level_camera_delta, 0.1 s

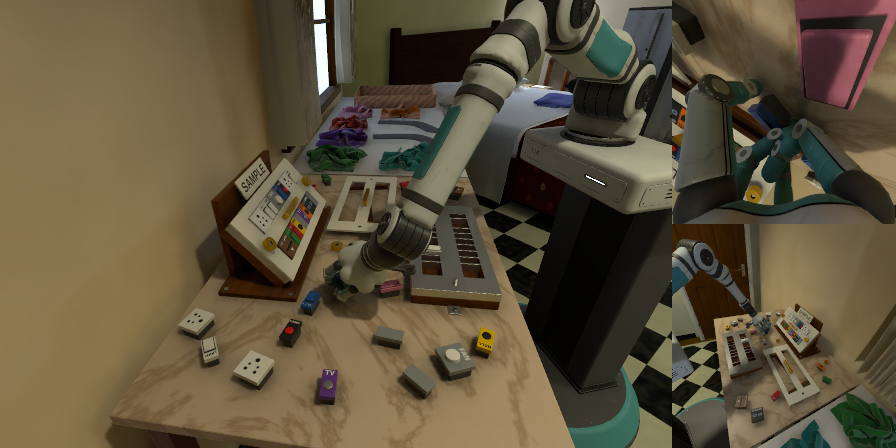R -10 499 593, -42 78 47, -74 0 -67, 40, tips 0 -52 147, -20 7 91, 4 12 145, -13 15 149, 14 4 117. Base. Camera 1294, -2 51 86, 100 5 0

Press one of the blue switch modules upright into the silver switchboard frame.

R500501500500500500503t500496500i500499502m502500501r500500500l502501497
